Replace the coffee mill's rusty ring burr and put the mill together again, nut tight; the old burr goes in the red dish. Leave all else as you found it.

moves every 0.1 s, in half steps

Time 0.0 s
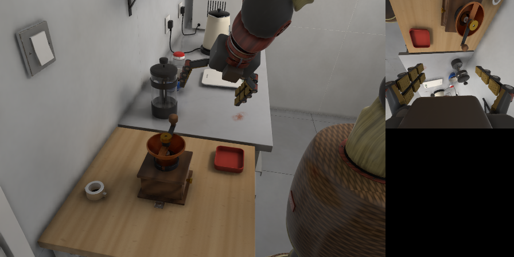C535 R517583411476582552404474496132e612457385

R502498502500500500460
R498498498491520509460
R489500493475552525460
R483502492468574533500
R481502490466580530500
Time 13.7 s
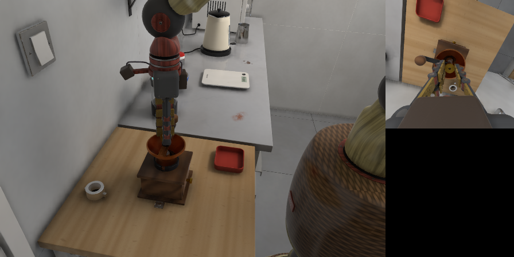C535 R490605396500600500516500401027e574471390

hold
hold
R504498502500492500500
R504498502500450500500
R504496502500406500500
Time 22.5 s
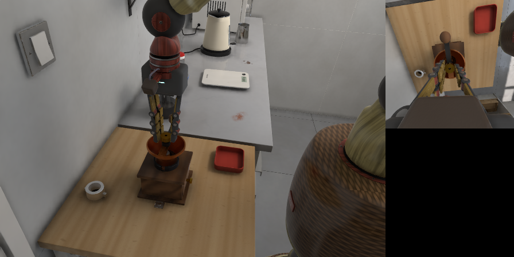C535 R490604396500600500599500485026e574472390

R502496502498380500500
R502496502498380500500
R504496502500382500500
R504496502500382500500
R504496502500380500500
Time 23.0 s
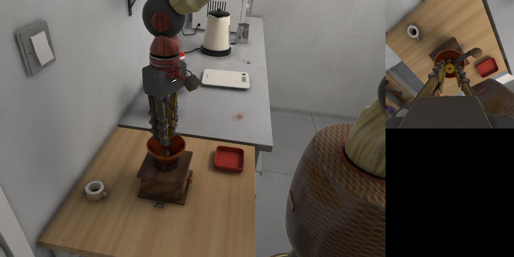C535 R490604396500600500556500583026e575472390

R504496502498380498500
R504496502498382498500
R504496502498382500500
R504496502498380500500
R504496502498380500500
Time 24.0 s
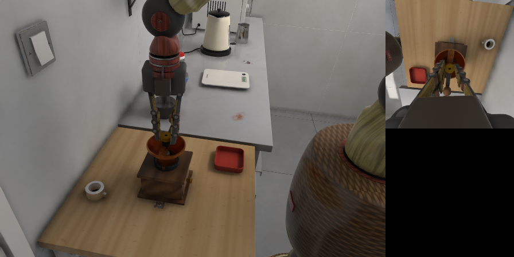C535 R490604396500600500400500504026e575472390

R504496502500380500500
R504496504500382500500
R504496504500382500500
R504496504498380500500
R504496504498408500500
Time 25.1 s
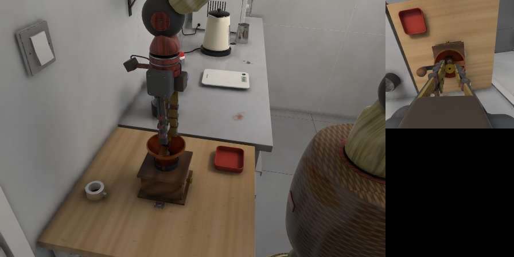C535 R490604396500600500473500404026e575472390

hold
R502496502
hold
R502498500500510500500
R502498500500550500500
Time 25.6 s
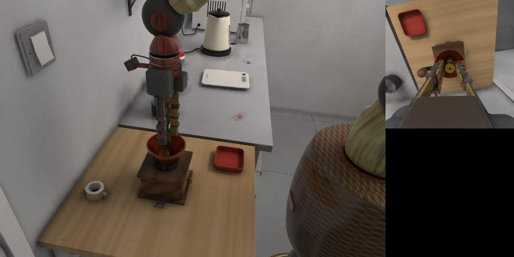C535 R490604396500600500465500406034e574472390

R502496502500594500500
R504496502502614500500
R504496502502618500500
R502496500502620500500
R502496502500620500500
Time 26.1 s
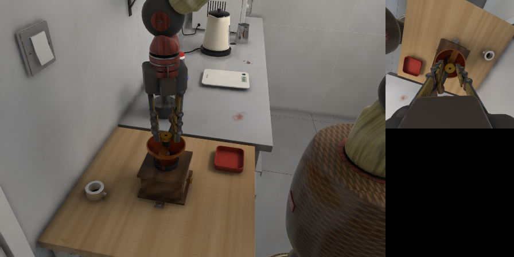C535 R490604396500600500401501487034e575472390

R502498502500618500500
R502498502502618500500
R502498502502618500500
R504496502500618500500
R504496502500620500500
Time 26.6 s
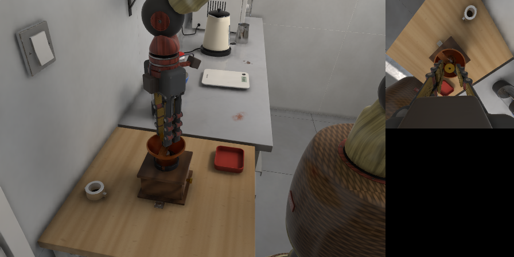C535 R490604396501600500445500583034e575472390

R504496502502620500500
R502498500502618500500
R502498500500618500500
R502496502500618500500
R504496504502618500500
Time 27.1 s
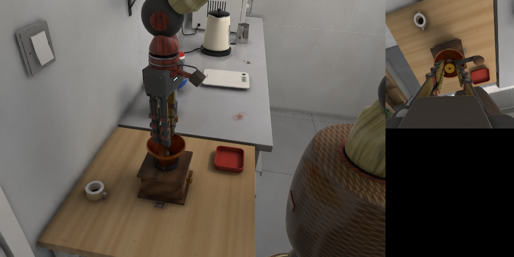C535 R490604396501600500551500586034e574472390

R504496502502620500500
R504498500500620502500
R502498500500618502500
R502496502500618500500
R502496502500618500500
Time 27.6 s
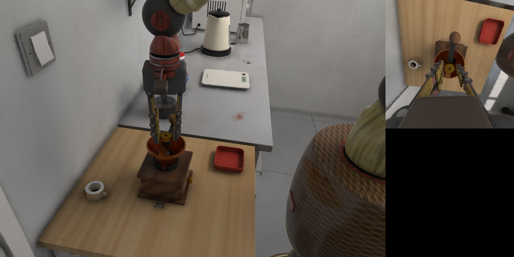C535 R490604396500600500600500491034e575472390

R502498502502618500500
R504498502502618500500
R502496500500620500500
R502496502500620500500
R502496502502610500500
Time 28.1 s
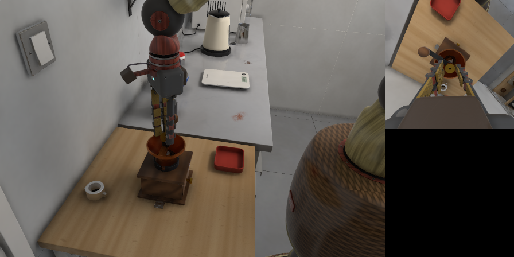C535 R490604396501600500535500406034e575472390

R504498502502568500500
R504496500500524500500
hold
R502496502
R502498502500500502482
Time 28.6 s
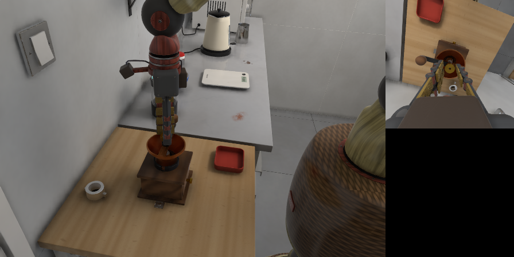C535 R490604396501600500516500401034e575472390

hold
hold
hold
hold
hold
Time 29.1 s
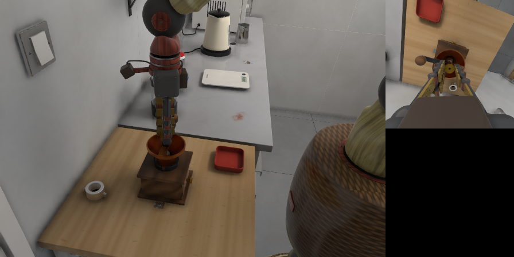C535 R491604396500600500515500401026e575472390

hold
hold
R502496502500490500500
R502496502500450500500
R502496502500406500500
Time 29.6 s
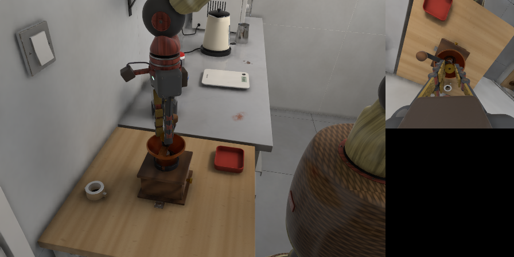C535 R491604396500600500531500405026e575472390

R502496502498386500500
R502496502498382500500
R502496502498380500500
R502496502498380500500
R502496502498382500500
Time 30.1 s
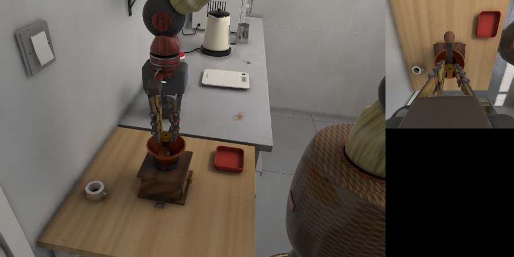C535 R491604396500600500600500497026e575472390

R502496502498382498500
R502496502498382498500
R502496500500382500500
R504496500500380500500
R504496500498380500500
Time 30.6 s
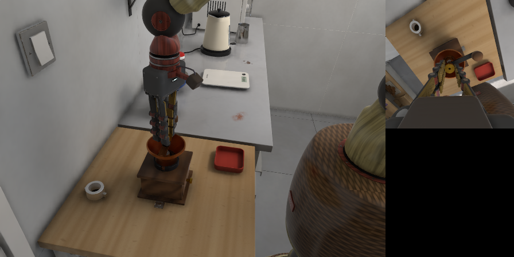C535 R490604396500600500556500583026e575472390

R504496500498382500500
R504496502498382500500
R504496502498380500500
R504496502498380498500
R504496502500382498500
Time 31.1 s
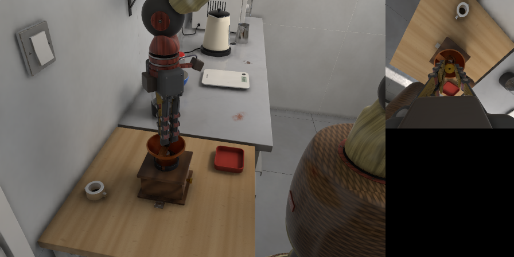C535 R490604396500600500449500586026e575472390

R506496503498382500500
R506496503498382500500
R504496502500380500500
R504496502500380498500
R504496504500382498500
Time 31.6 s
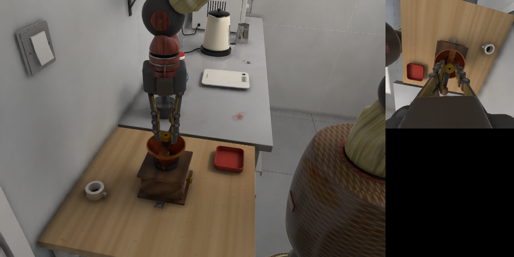C535 R490604396500600500402500481026e575472390

R504496504500382500500
R504496504500380500500
R504496504500380500500
R504496504500390500500
R504496504500432500500
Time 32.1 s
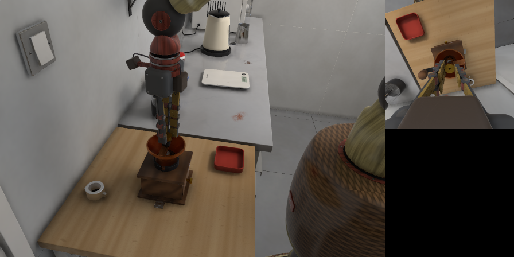C535 R491604396500600500468500405026e575472390

R502496504500476500500
hold
hold
R502496504500500500510
R502496504500500500508
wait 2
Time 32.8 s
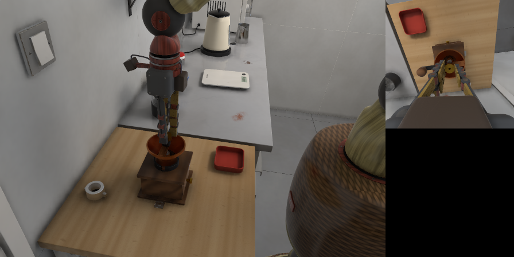C535 R491604396500600500473500404026e575472390

hold
hold
R502498500500510500500
R502498500500550500500
R504496500500594500500
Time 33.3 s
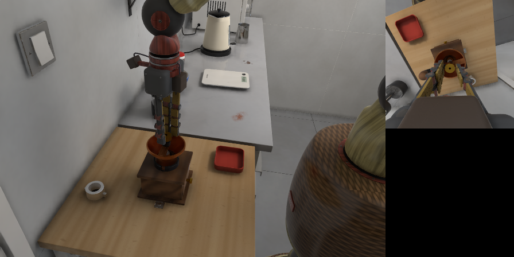C535 R490604396500600500449500414034e575472390

R504496502500614500500
R502498502500616500500
R502498502502618500500
R502498502502618500500
R502496500500618500500
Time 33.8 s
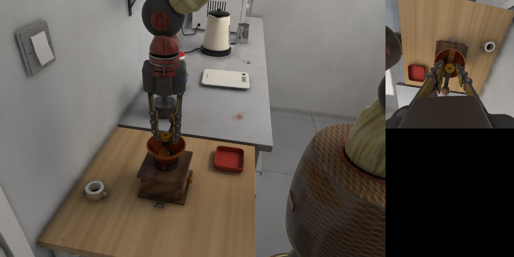C535 R490604396500600500400500508034e575472390

R504496502500618500500
R504498502502618500500
R502498502502618500500
R502498502500618500500
R502496502500608500500
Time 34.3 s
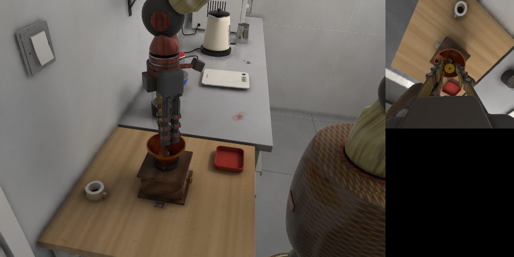C535 R490604396500600500462500593034e575472390

R504496502500568500500
hold
hold
R502498500500500500500
hold
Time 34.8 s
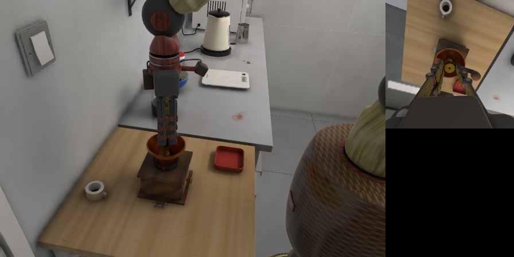C535 R491604396501600500482500598034e575472390

hold
R502496502500500500482
hold
hold
hold
hold
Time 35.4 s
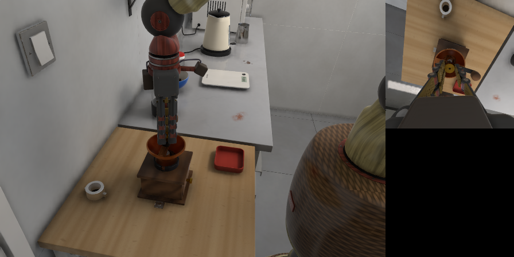C535 R490604396501600500482500598027e575472390

hold
hold
hold
R504496502500492500500
R504496502498450500500
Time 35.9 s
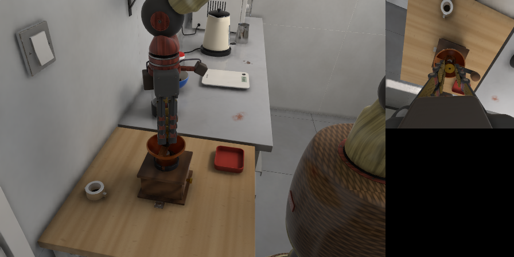C535 R490604396501600500475500597026e575472390

R504496502498406500500
R504496502498386500500
R504496502498382500500
R504496502498382500500
R504496502498382500500
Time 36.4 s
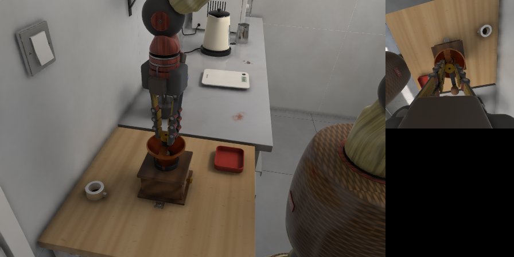C535 R490604396500600500403500524026e575472390

R504496502498382500500
R504496502500384500500
R504494502500384500500
R504494502500382498500
R504494502498382498500
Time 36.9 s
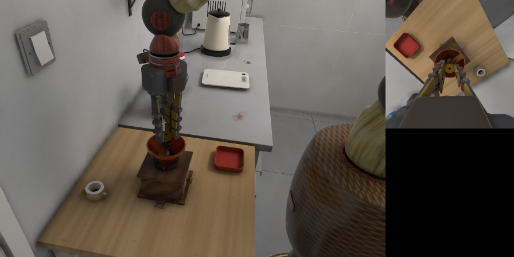C535 R490604396500600500435500424026e575472390

R504496502498390500500
R504492502500432500500
R504490502500476500500
hold
hold
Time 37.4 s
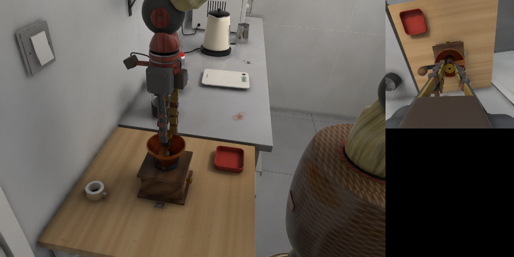C535 R490603396500600500472500404026e576472390

Re488496499
hold
hold
R504492502
R504488502
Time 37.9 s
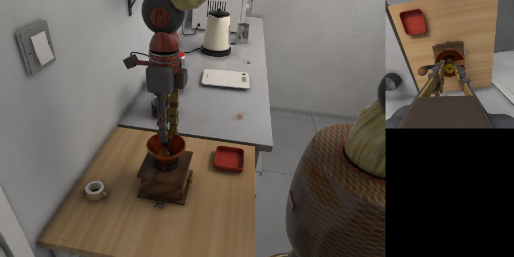C535 R490602396500600500472500404026e576471390

R504484500
R503482494500498500500
R503476472500496500500
R504474450500496500500
R508484426500504500500
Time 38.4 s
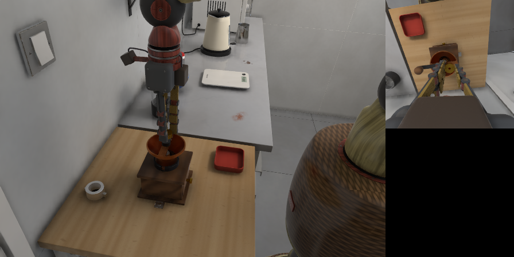C535 R491597388500600500473500404026e578470388

R512500411500514500500
R512528411500520500500
R509554420498524500500
R507578438498530502500
R507592455498534502500
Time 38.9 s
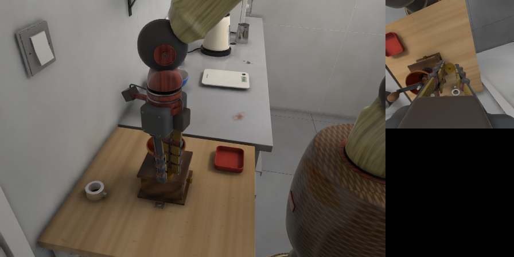C535 R493611366501600501452501412026e573473379

R508600469498536502500
R506602479498538502500
R505598489500530502500
R505590494500518502500
R504570498
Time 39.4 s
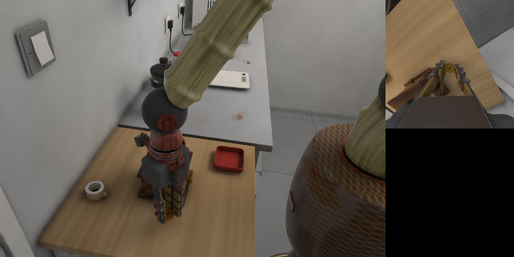C535 R494638361501600500432501427026e559486374

R504548502
R502528504
R504518504
R502506502
hold
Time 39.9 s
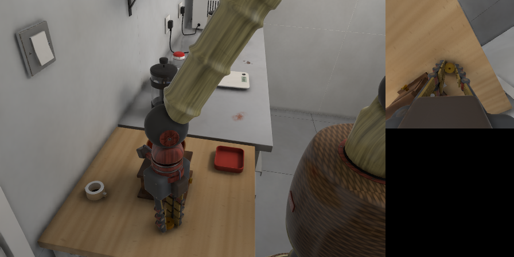C535 R494644361500600500432500427026e555490373

hold
R502498500500500500510
hold
hold
R502498502
hold
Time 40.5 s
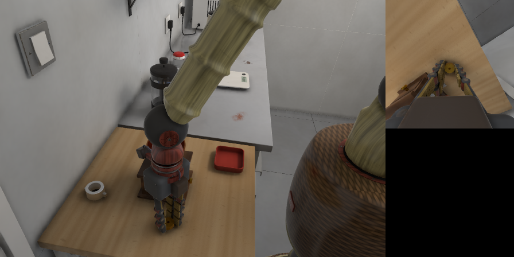C535 R493644361500600500432500427029e555491373

hold
hold
hold
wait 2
R502474502500500500503
R502446502500504500500
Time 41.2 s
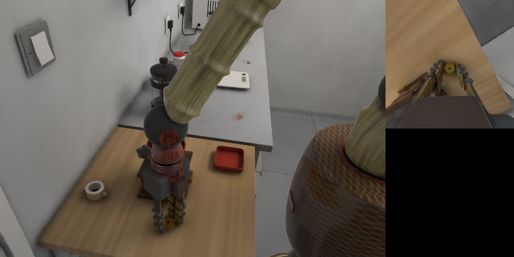C535 R494644361500600500432500427036e556490373

R501418506500518500500
R503404512500532500500
R500394522500542500500
R498396532500546498500
R495402546500550498500
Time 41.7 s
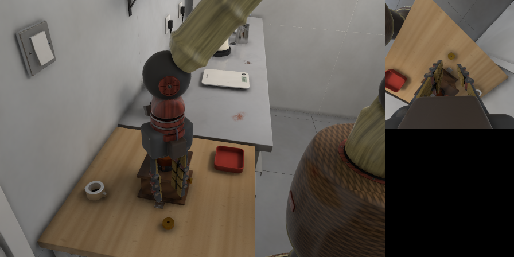C535 R493618365500600500413500450039e570477378

R493408560500556498500
R494420576500560500500
R494436588500560500500
R494458592502556498500
R494478588502548498500
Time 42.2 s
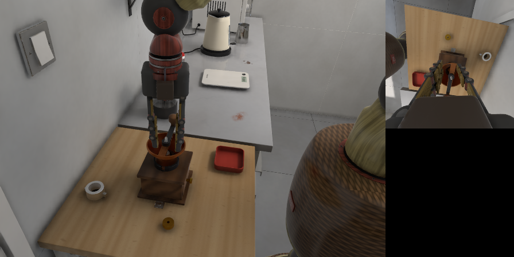C535 R492599386500600499400500502039e578470387

R495498566502530500500
R497512542502514500500
R502528520
R501536508
R502532502500500500500
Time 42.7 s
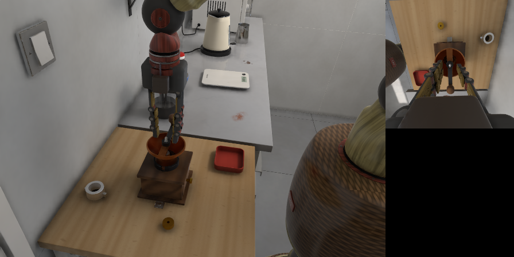C535 R490603396500600500401500517039e575472390

R504522500
R504510500
hold
hold
R502496502500500500474
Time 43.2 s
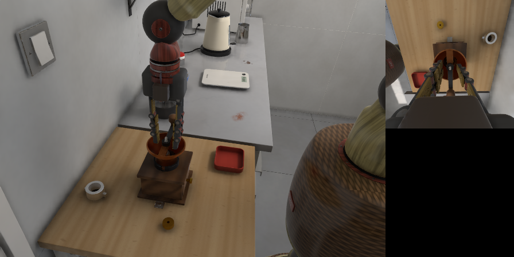C535 R491607396501600500401501517039e573473390

hold
hold
hold
hold
hold
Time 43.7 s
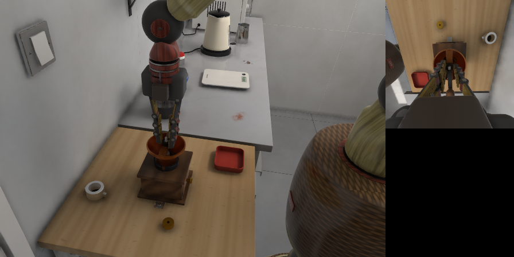C535 R490607396500600500401500517021e573473390

hold
hold
R506498503500500500492
hold
hold
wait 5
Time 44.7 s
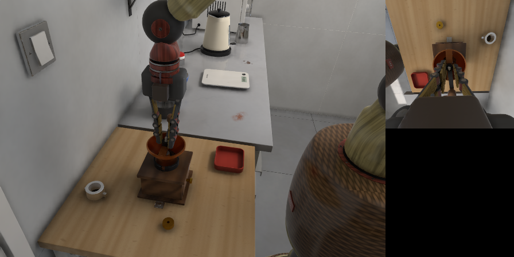C535 R490607396500600500401500517020e573473390

R504492502
R502486502
R502480502500500500504
R502480502
R504476500
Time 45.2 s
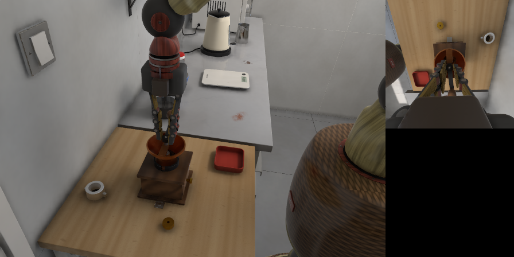C535 R490604396500600500401500517020e574472390

R504470498
R517472488500498500500
R533482472500496500500
R551496453
R567510441500498498500
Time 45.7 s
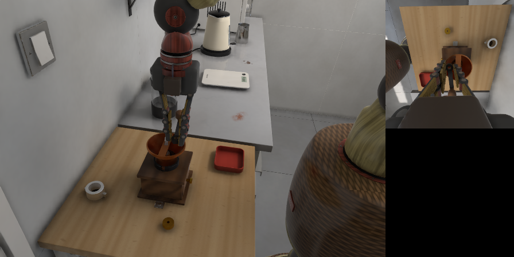C535 R499601388500600500401500515020e582469388

R571530438500496498500
R567546441
R558566448
R549580457
R540592470498504500500
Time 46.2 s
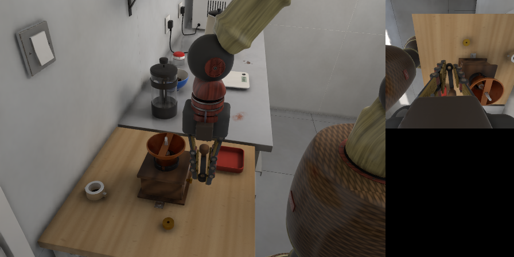C535 R514618373501600501401501514020e584470382

R529596479498506502500
R520594486e436542483
R513584493498502500500e435544485
R506564499e449536490
R504544502e462528494
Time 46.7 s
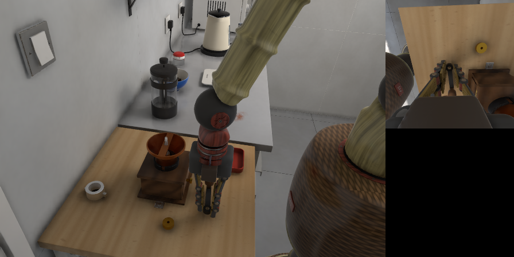C535 R517641370501600500401501517020e569480378

R502524502
R502514502
R502506502
R502500502
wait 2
R502498502500500502511
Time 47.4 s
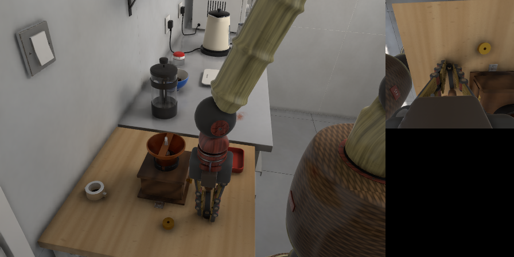C535 R517644370501600500401501517020e566483378

hold
hold
hold
hold
hold
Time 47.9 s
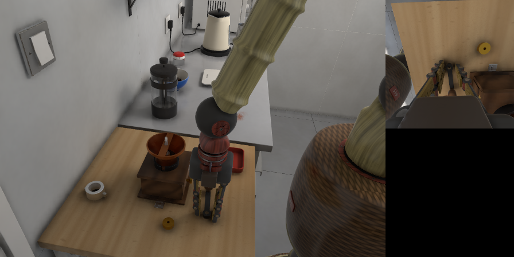C535 R517645370500600500401500517031e566483378

hold
hold
R502474500500500500540
R502450502500500500540
R500424502500502500540
R500408504500504500540
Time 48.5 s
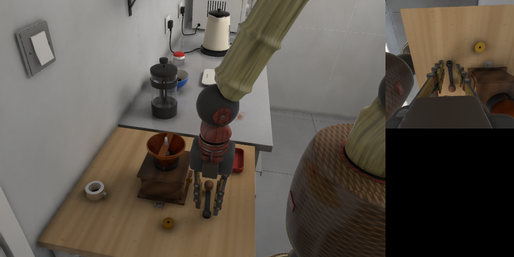C535 R517635370500600500401500517031e573477379

R497398508500514500540
R493396511500530498540
R486398515500552498540
R480400520500570500540
R473408527500578504540
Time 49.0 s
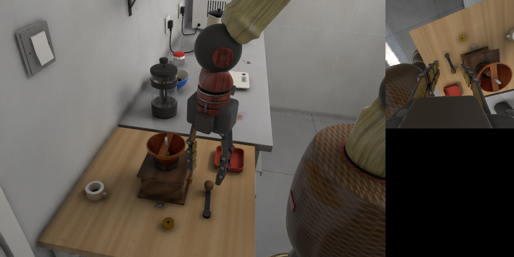C535 R514608373500600500414500551064e590466383

R466420534497578510540
R459442542494574519540
R452464549493570529538
R450488555490568533500
R448508555488566535500
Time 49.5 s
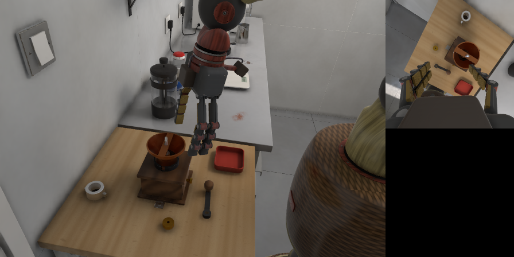C535 R504595383482598499462494592104e599463387

R450528553486560537500
R454540547488550535500
R468542537493530523500
R479540524499512510500
R490540515
